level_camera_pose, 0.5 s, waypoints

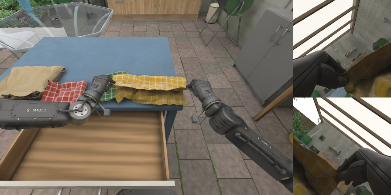R 187 399 395, -20 62 76, -16 -79 60, 0, tips 12 37 105, 19 42 106, 3 41 107, -11 38 102, -24 40 92. L -152 395 418, 24 62 75, -19 79 -59, 0, tips 12 -34 105, 19 -41 105, 2 -39 106, -11 -38 102, -23 -40 91. Base. Head 0 50. Camera 1270, 0 77 64, 100 0 0
R547600349480562576484421560000t500500500i500500500m500500500r500500500l500500500 L462599355524562575481579441000t500500500i500500500m500500500r500500500l500500500 B500500500 E500500

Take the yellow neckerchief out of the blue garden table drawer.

R546607342475564573479423561000t502519493i497489495m501493497 L462604348530564571475577441000t503484494i498508496m502505497r500499500 E499500
